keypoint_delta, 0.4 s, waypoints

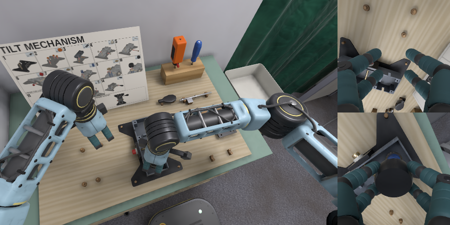R 21 582 150, -1 100 1, -25 0 -97, 36, tips 19 -26 130, 19 27 131, -19 27 131, -19 -28 131. L -156 528 202, 2 100 -1, -64 2 77, 34, tips 19 25 131, 19 -25 131, -19 -25 131, -19 25 131. Base. Camera 692, 9 87 48, 99 -11 0

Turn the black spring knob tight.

R499500500529499456476499547t500506499i500488497m500487497r500514497 L500500500498500504503500497t500500500i500500500m500501500r500500500 B500500500
